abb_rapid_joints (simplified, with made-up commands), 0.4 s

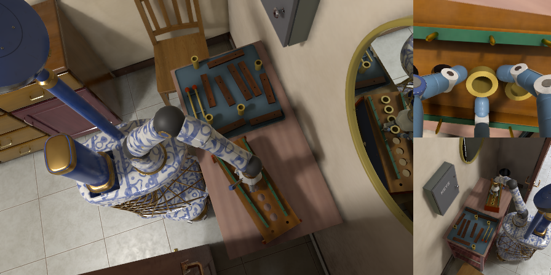R joints 17 29 -18 106 13 48 -121, 447 -225 138, 0 2 -100, 17 99 2, 39, tips 0 -28 146, 24 14 147, -24 13 146. Torso joints 547. Base. Camera 341 -434 1400, -1 33 -94, 95 -29 -11
MoveAbsJ [16.7,29.2,-17.7,105.7,12.9,47.6,-121.3], v10, fine, tool0;
g_MoveTo 39.0;
Set_thumb [0.0,-27.7,146.1];
Set_index [23.8,13.7,146.7];
Set_middle [-23.8,13.3,146.3];
Set_torso [547.5];
Set_base [0.0,0.0,0.0];

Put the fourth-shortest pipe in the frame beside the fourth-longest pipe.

MoveAbsJ [14.6,24.6,-18.3,105.4,10.8,52.2,-118.3], v100, fine, tool0;
g_MoveTo 48.5;
Set_thumb [0.0,-32.6,146.2];
Set_index [27.3,15.9,146.8];
Set_middle [-27.2,16.0,146.3];
